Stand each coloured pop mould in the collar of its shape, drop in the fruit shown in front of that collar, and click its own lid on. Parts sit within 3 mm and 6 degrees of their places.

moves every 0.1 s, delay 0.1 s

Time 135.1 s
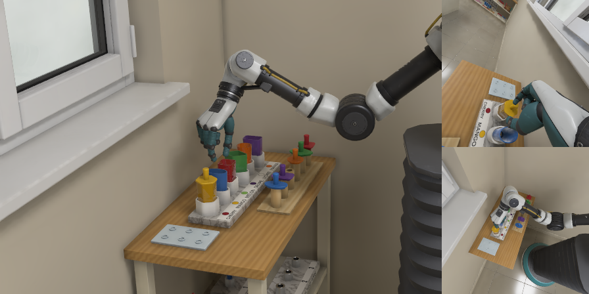C520 R497654674499600500433499426017t515525625i516570625m506544571r490541562l478540556e581634670

R554500512500509499500m500500502r500500502l501500502
R554504512500509499500m500500502
R548513510500508499500
R540523508500506500500r500499501l500499501
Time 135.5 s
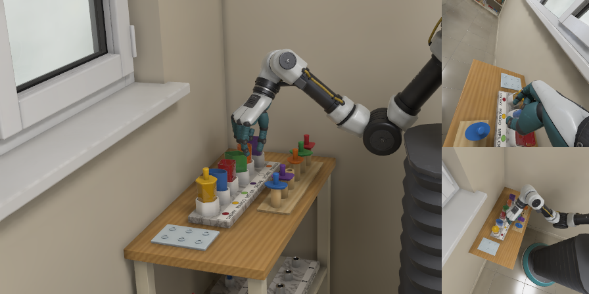C520 R519654679499600500425500434017t515525625i516569625m506543574r490541564l479540559e600646678

R525526504499504500500
R512523502r500499501
R503514500
hold
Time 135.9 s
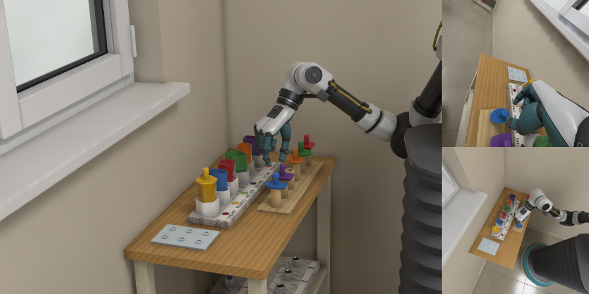C520 R530664682499600500421499439017t515525625i516569625m506543574r490540566l478539560e617651684

hold
hold
R501510499
R500521499501500499500
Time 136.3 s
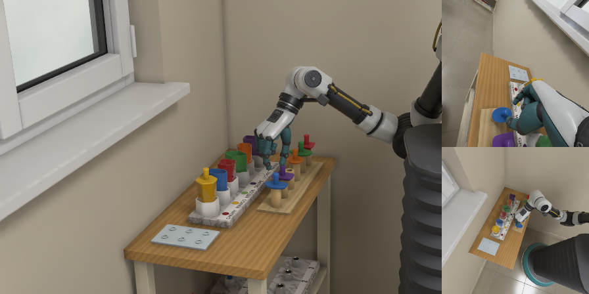C520 R530665682500600500421499439017t515525625i516569625m506543574r490540566l478539560e617651684

R500526498
R500521499
R501513499
hold
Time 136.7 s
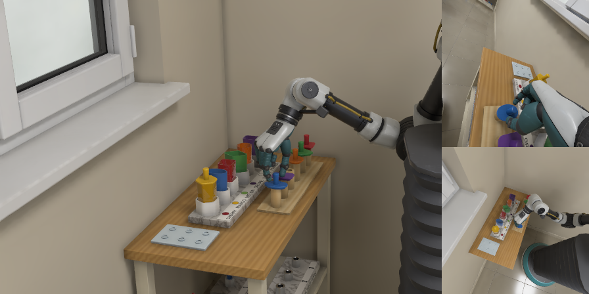C520 R530674682501600500421501439017t515525625i516569625m506543574r490540566l478539560e619653680

R500499499500500501500
hold
hold
hold
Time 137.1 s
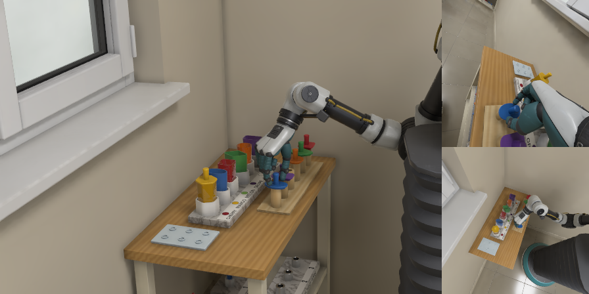C520 R530676682500600500421500439017t515525625i516569625m506543574r490540566l478539560e620653680

Rt500506500i500495500
hold
hold
Rt500505500i500495500
Rt500505500i500495500
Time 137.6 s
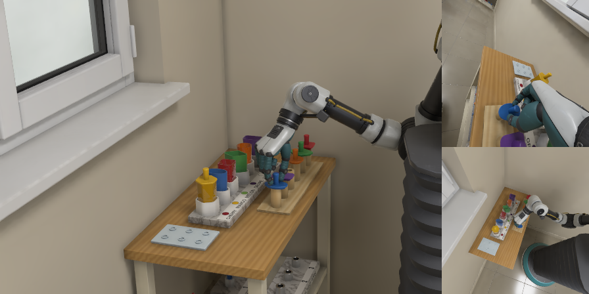C520 R530676682500600500421500439009t515531625i516565625m506543574r490540566l478539560e620653680

Ri500495500
Rt499505500i500494500
Rt500503499i500497499
Rt500507498i501493498m500500498r500500498l501501498
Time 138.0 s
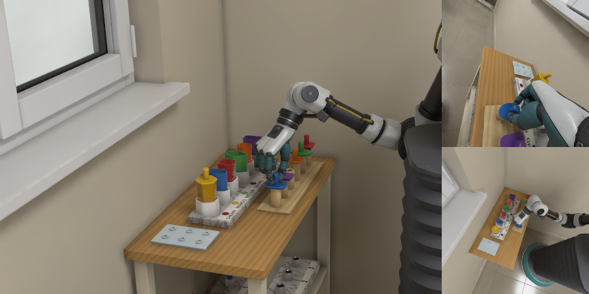C520 R530676682500600500421500439003t515534625i515561626m506544574r490540566l478539560e620653680

Rt501508497i501493497m500500497r500500497
Rt501509497i501492497l501501497
Ri501492498m500500497r500500497
R500491499m500500497r500500497l500500498
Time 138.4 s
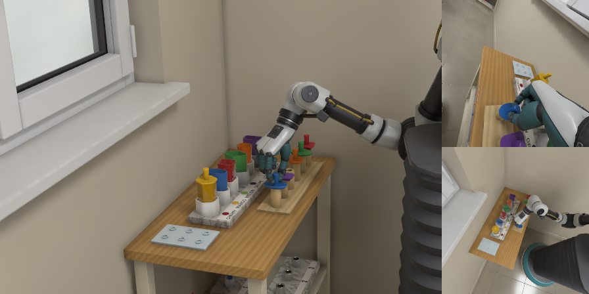C520 R530676682500600500421500439002t515535624i516560625m506544571r490540563l479540557e620653680

R500479499m500500497l500500498
R500468499m500500497r500500497l500500498
R501462499
R497458499m500500497r500501498l500501498
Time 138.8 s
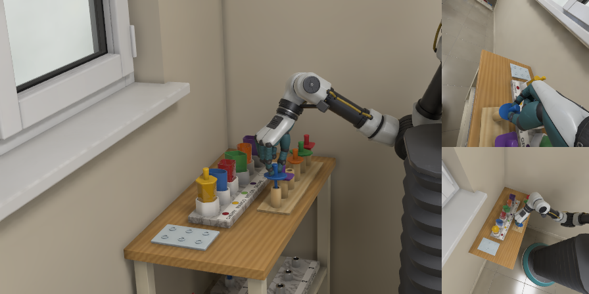C520 R530668682500600500421500439002t515535624i515560626m507544568r490540560l479540555e618652682

R490454500
R478457501
R464464503m500501498r500501499l500501499
R453477504
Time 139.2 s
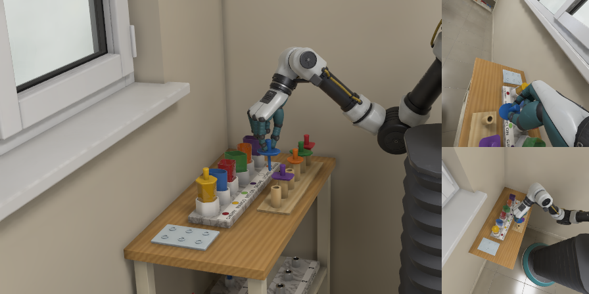C520 R524651683500600500421500439002t515535624i515560626m507544566r490541558l478541553e608647685

R447487505
R447496505500499500500
R449501505
R457505504
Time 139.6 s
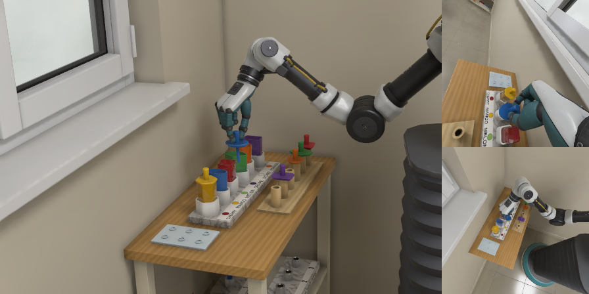C520 R503647685501600499421500438003t515535624i515560626m507545564r490542558l478542552e588637679

R470508503501500501500
R483508502
R494504500
hold
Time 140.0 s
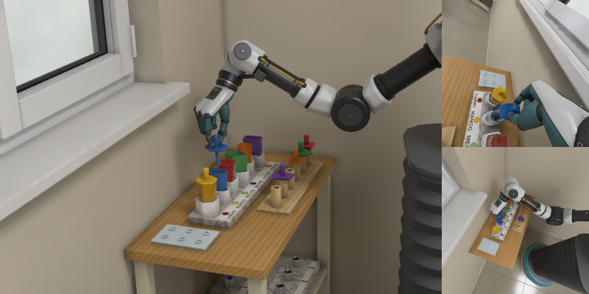C520 R492650687501600500422500438003t515535624i515560626m507545564r490542558l478542552e578629677

hold
hold
R501504498500498501500
R501511498500496501500
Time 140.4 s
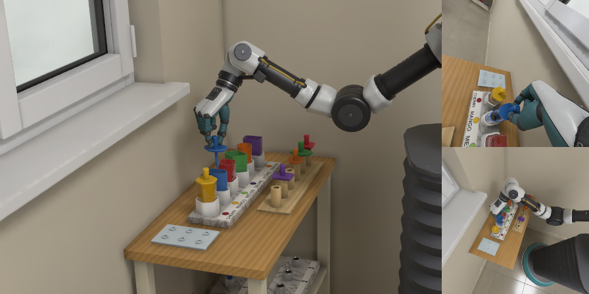C520 R492651687500600500421500438003t515535624i515560626m507545564r490542558l478542552e578629677

R502520499500496500500
R501525499
R501526499
R501522498
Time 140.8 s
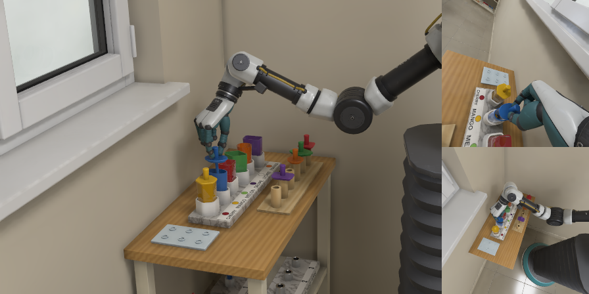C520 R492659686500600500424500435003t515535624i515560626m507545564r490542558l478542552e580630677

R501515499
R501512499
R501510499t500507498i501491497
R501510499
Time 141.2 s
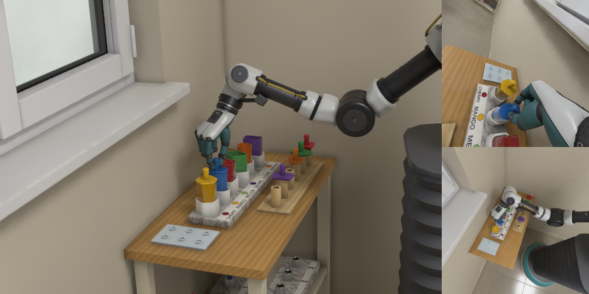C520 R492666686500600500424500435003t515535624i515560626m507545564r490542558l478542552e581632676

R502512499
R502515499
R502516499
R502517499
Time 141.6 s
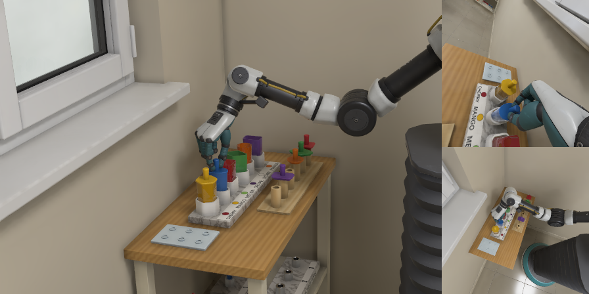C520 R492667686498600500424499435003t515534624i516559625m507545564r490542558l478542552e581632676

hold
R502516499
R502510499
R502503499
R502495499500500499500
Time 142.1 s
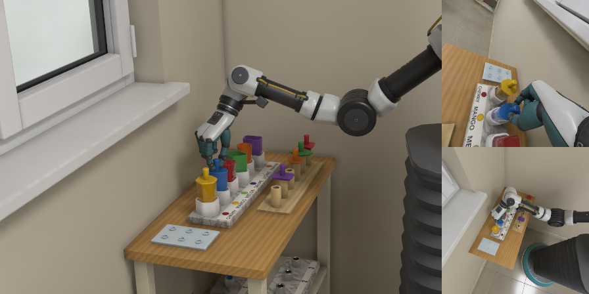C520 R492667686499600500424499435003t515534624i516559625m507545564r490542558l478542552e581632676

R502488499
R502482499
R502480499
R502486498
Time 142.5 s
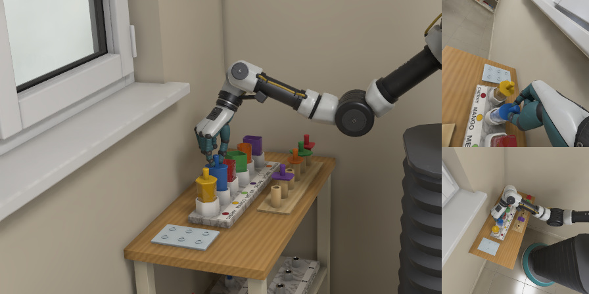C520 R492663687500600500424500435003t515534624i516559625m507545564r490542558l478542552e581632676

hold
hold
hold
hold
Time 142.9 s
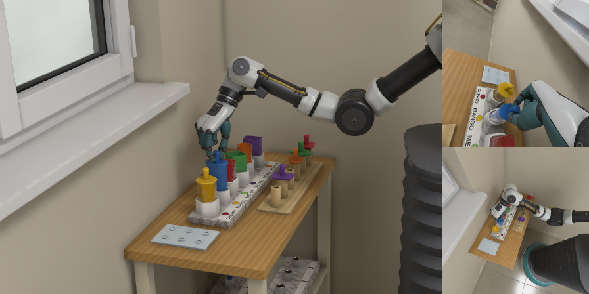C520 R492661686500600500424500435003t515534624i516559625m507545564r490542558l478542552e580631676

R501505499
R501512499
R501515499
R501512499
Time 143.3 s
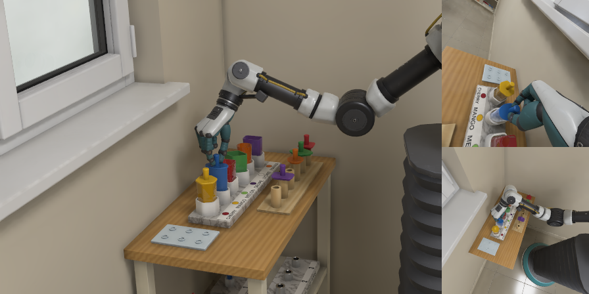C520 R492664686500600500424500435003t515534624i516559625m507545564r490542558l478542552e581632676

R501507499
hold
Rt501509498i501493498
hold
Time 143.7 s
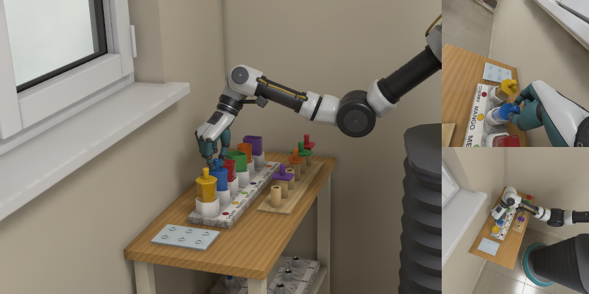C520 R492667686499600500424499435003t515534624i516559625m507545564r490542558l478542552e581632676

hold
Rt501504499i501496499
R501499499t500499500i500499500
R501498499t500497500i500502500
R501496499t500496500i499504500
R502488499t500491500i499509500m500500502r500500502l500500501
R503480499m500499505r500499504l501498503
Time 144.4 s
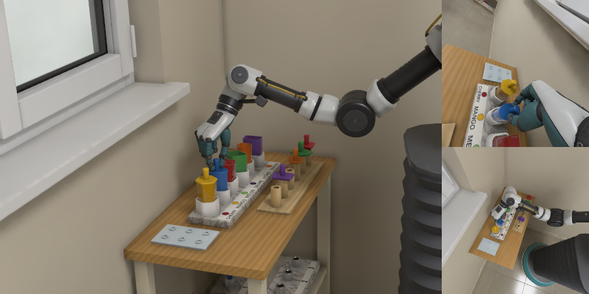C520 R492666686500600500424500435008t515531625i515562626m507545564r490542558l478542552e581632676

R510473501t500495500m500500504l500499503
R520473503m500499506r500500504l501497504
R534478507500501500500m500499505r499501503
R545485510500502500500r500500502l501499503
